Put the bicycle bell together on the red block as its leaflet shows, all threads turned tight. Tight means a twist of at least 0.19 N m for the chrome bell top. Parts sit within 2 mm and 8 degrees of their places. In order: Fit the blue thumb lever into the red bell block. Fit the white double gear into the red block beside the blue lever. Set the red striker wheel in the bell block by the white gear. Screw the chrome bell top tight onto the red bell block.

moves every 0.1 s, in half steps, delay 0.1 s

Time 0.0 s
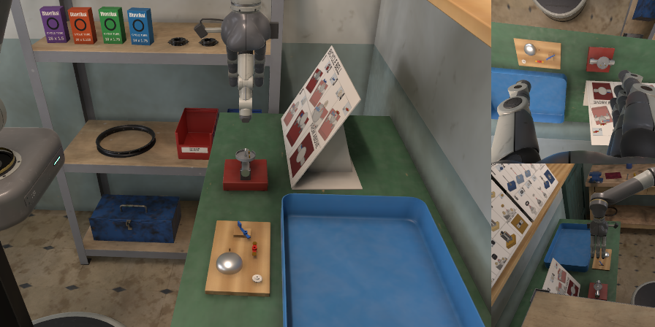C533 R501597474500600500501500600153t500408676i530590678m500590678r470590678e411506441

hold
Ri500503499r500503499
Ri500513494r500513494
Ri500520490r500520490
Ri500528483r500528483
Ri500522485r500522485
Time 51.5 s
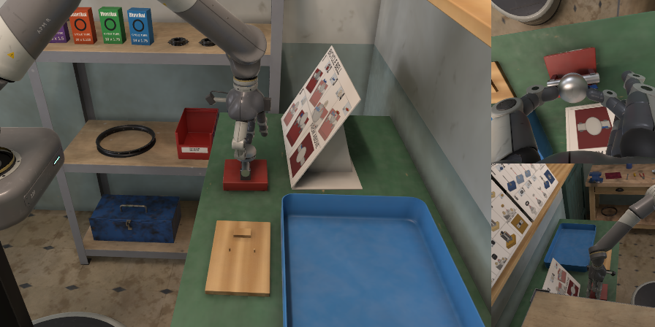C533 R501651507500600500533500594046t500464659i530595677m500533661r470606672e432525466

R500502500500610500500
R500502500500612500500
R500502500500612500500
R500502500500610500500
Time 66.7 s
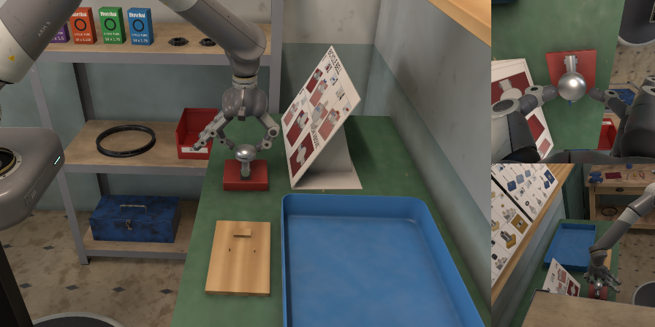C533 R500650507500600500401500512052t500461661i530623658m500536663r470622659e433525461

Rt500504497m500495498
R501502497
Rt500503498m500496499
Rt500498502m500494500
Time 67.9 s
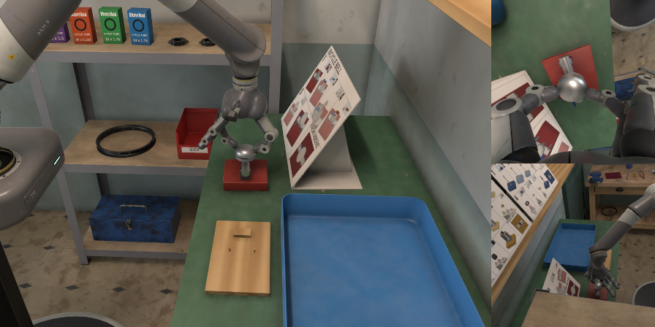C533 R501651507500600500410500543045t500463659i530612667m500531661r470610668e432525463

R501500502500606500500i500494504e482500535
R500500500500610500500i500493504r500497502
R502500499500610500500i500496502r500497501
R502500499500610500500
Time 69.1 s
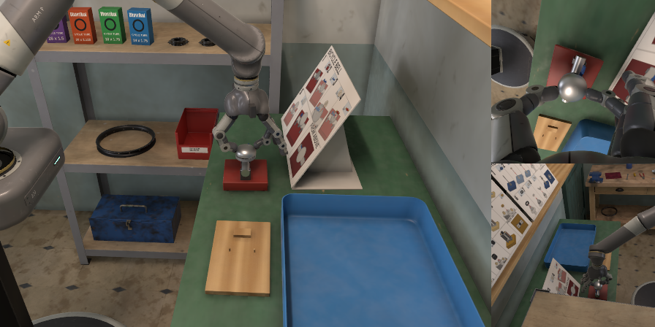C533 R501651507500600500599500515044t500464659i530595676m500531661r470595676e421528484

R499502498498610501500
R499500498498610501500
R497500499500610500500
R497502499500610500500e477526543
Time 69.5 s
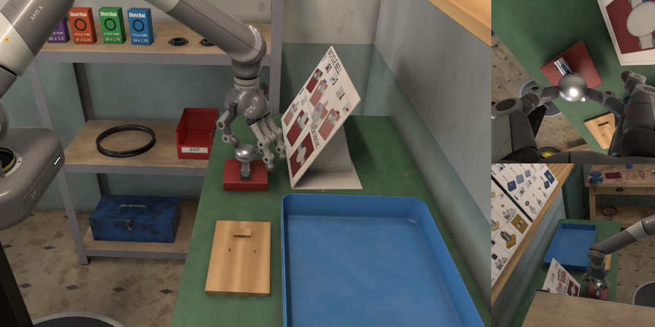C533 R501651507500600500576500435044t500464659i530594676m500531661r470595676e417532493

R497502499500610500500
R497502499498610501500
R497502499498610501500
R497502499500610500500
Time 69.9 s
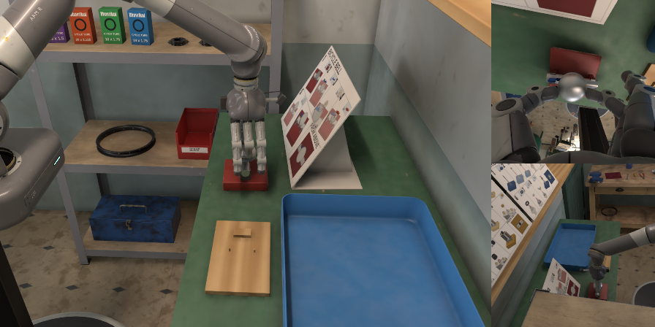C533 R501651506500600500500500400044t500464659i530594676m500531661r470595676e412538502

R497502499500610500500e480544543
R498500501500610500500
R498502501498610501500
R498502501500608500500
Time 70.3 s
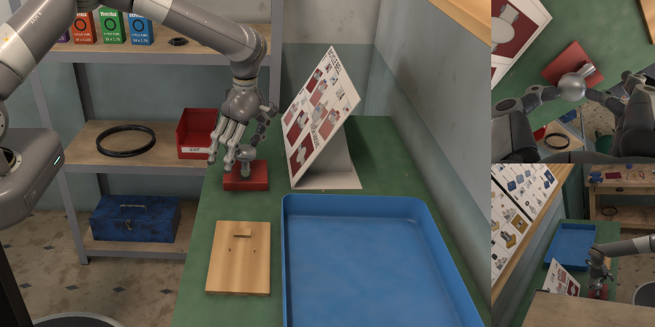C533 R501651506500600500424500435044t500464659i530594676m500531661r470595676e408547511

R498502501500610500500
R499500503498610501500
R501500502498606501500t500508497m500488495e492562529
R501500502500584500500t500503499m500496498
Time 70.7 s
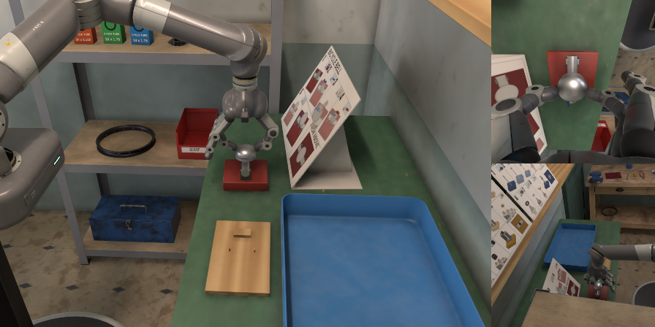C533 R501651507500600500401500515044t500464659i530594676m500531661r470595676e405559518

R500502500500560500500t500499501m500501500e496544517
R500502500500532500500t500498503m500502500
Rt500496506m500504500
Rt500496506m500505500
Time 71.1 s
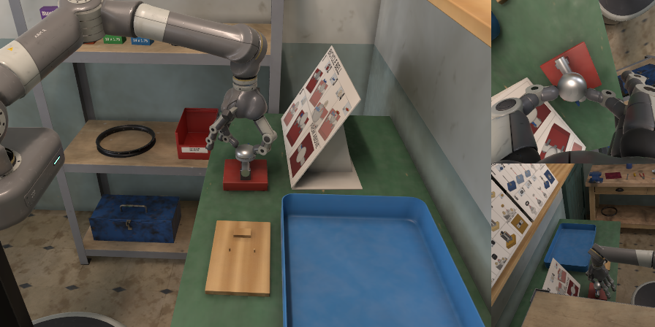C533 R501651507500600500414500552046t500462660i530594676m500532661r470595676e404568522

Ri500504498m500505503r500504498
R500498500500498500500i500510495m500504504r500510495
R500494500500490500500t500502497i500516491r500519489
R499492498500478500500i500517490r500520488
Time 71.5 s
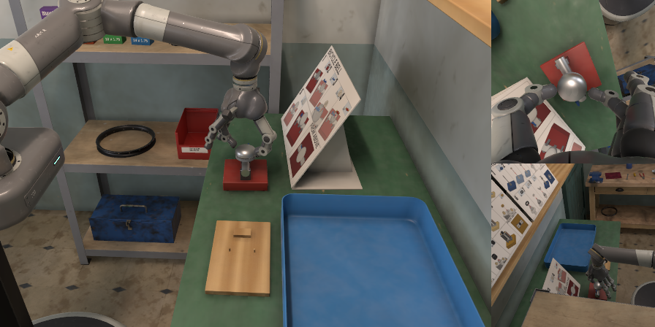C533 R501651507500600500413500550056t500459666i530601673m500538664r470601673e404568522

R501492497500460500500t500501497i500515490r500518488
R501494497500442500500i500511492r500511491
R499494498500418500500i500509493r500506495
R499498498500398500500i500506495r500503497e507452477
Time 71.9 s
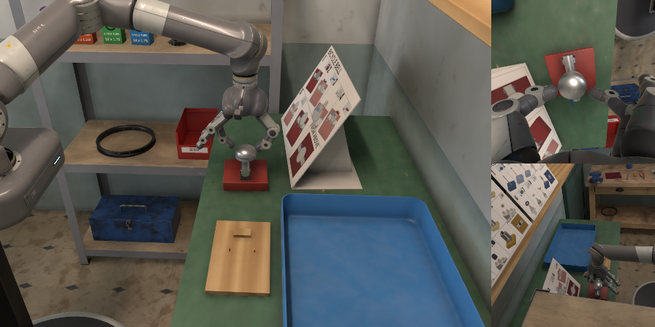C533 R501649507500600500401500514055t500460663i530618662m500538665r470621660e404562520

R501498497500390500500i500505497m500499500r500503497
R502498499500390500500i500503498r500505496
R500498500500390500500
R502500499500390500500
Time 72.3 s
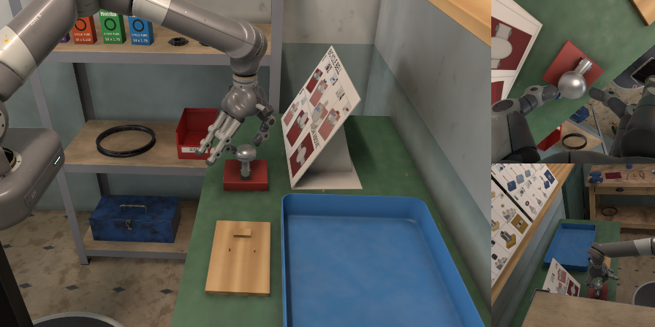C533 R501649507500600500424500435054t500460662i530624657m500538665r470621660e407551514

R502500499500390500500
R500498500500390500500e515460464
R500498500500390500500
R500498500500390500500
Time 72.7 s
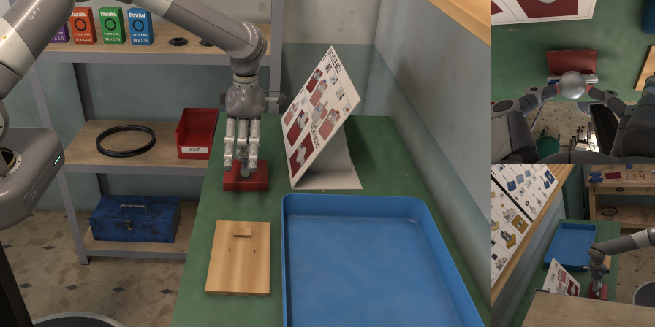C533 R501649507500600500500500400054t500460662i530624657m500537665r470623658e410540505

R502498499500390500500
R502500499501390502500e518474460
R501500502501390502500
R501500502500390500500
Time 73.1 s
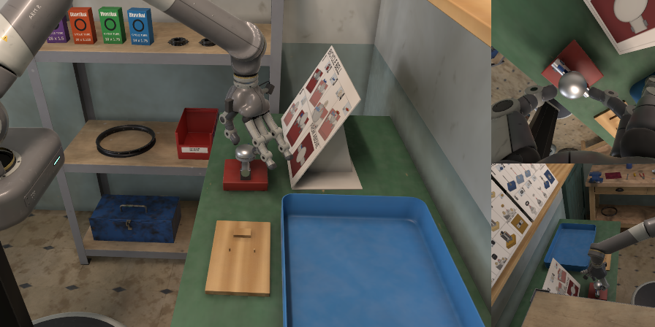C533 R501649507500600500577500436054t500460662i530624657m500537665r470623658e415533496

R500498500500390500500
R499498498500390500500
R500500500500390500500e516484466
R498500501501390502500
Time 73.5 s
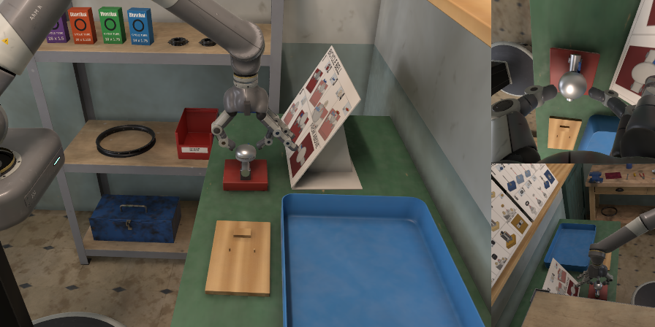C533 R501649507500600500599500517054t500460662i530624657m500537665r470623658e419528487

R498500501501390502500
R500498500500390500500
R500500500500390500500e514492470
R498500501500390500500
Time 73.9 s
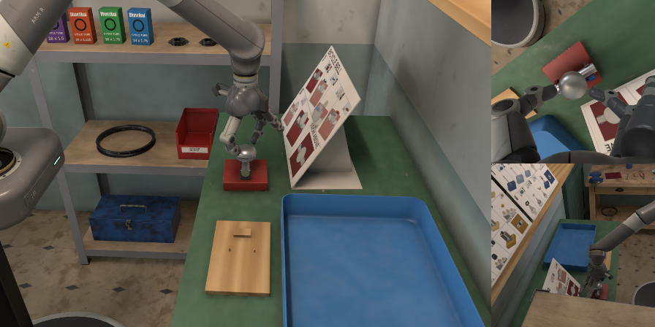C533 R501649507500600500551500586054t500460662i530624657m500537665r470623658e423525479

R498500501500390500500
R499498498500390500500
R499500498500390500500
R499500498500394500500e515500474
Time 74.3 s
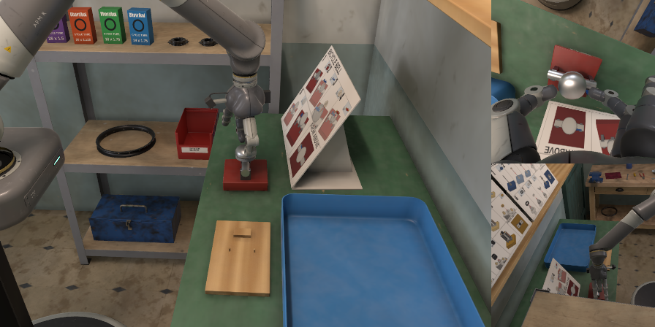C533 R501649507500600500467500594054t500460662i530624657m500537665r470623658e427524472

R499500498500410500500
R500502500500432500500
R500504500500454500500
R500508500500470500500t500502497m500498497r500501498
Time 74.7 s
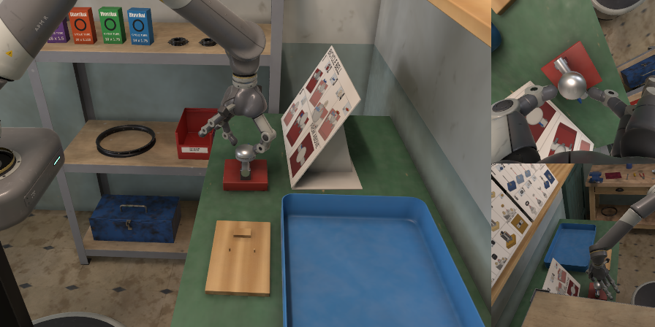C533 R501649507500600500417500556054t500460662i530624657m500537665r470623658e430524466

R500508500500486500500t500503500i500499501m500496499r500501499
R499508498t500501498i500500499m500497496r500502498
R500506500500500500500t500504497m500496497
R500504500i500501499
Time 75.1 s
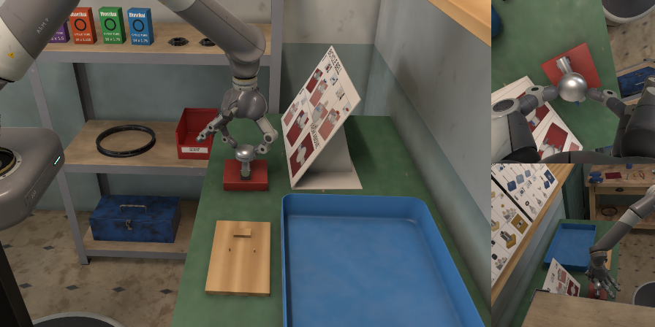C533 R501651507500600500412500548048t500462661i530623658m500534662r470621660e431525465

Rt500503498m500496499
Rt500498502m500498500
Rt500501501i500498502m500494498r500502498
Rt500502501i500494505r500500499
R500500500500502500500t500504499i500493506r500499501
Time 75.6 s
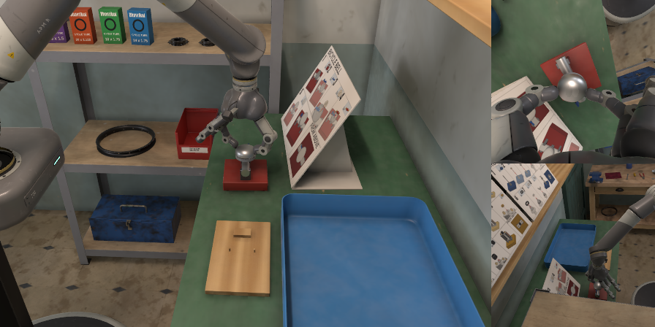C533 R501651507500600500412500548045t500463659i530624657m500531660r470621660e431525465

R500500500500516500500t500504498i500493506r500499500
R500500500501532502500i500494504m500494498r500501499
R500500500501554502500i500495504m500493498r500499500
R500500500500576500500t500505498i500495504r500494504
